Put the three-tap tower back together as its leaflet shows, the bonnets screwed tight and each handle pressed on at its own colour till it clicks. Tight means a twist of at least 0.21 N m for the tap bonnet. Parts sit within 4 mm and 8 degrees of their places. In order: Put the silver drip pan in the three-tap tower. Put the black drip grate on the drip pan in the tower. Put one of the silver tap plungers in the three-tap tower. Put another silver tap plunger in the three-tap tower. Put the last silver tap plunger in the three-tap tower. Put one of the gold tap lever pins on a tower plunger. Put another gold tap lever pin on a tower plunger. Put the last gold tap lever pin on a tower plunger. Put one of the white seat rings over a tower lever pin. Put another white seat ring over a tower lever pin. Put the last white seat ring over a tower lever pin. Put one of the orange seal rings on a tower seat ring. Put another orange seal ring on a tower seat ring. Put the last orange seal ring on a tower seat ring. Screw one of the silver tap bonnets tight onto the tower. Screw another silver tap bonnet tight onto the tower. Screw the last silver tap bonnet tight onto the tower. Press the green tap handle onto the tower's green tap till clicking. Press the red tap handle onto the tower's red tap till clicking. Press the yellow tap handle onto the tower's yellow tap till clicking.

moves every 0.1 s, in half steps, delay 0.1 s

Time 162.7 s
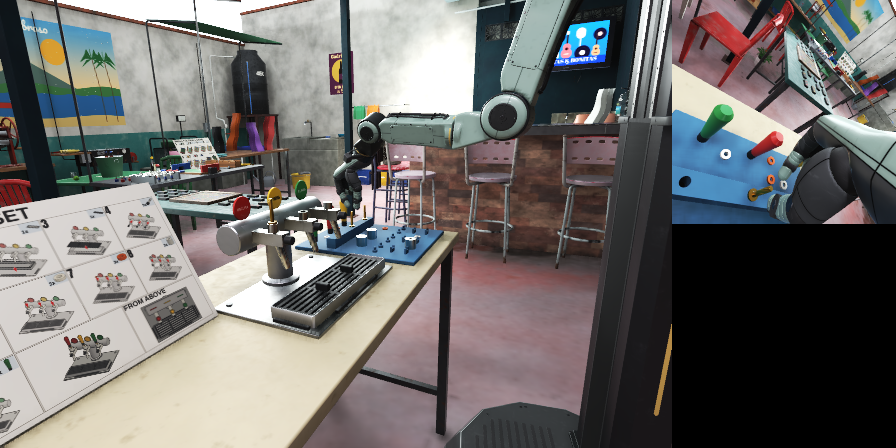C515 R510565552514598511437500578010t519536649i521577650m508553589r486548580e595503476

R498522500
R498530500
R498532500
R498530498
R498524498
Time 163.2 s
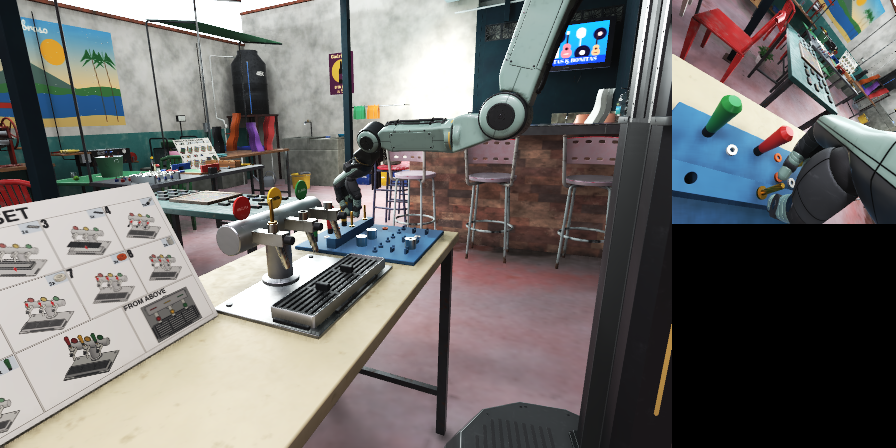C515 R509571552514598511437500578010t519536649i521577650m508553589r486548580e594503476

R500514500
R500504500
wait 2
Rt500503500i500498500
Rt500505500i500497500
Ri500497500
Rt500504500i500497500
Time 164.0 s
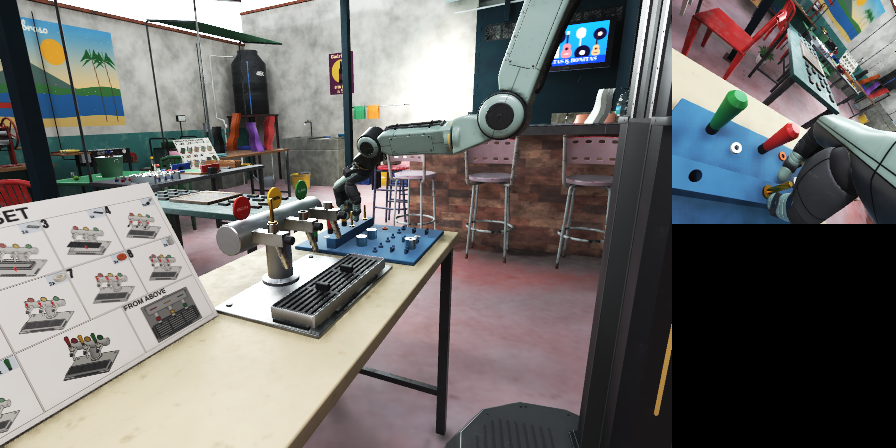C515 R509574552514598511437500578007t519538649i521575650m508553589r486548580e594503477

Rt500504500i500497500
Rt500504500i500496500
Rt500504500i500496500
Rt500504500i501496500
Rt500504500i501496500
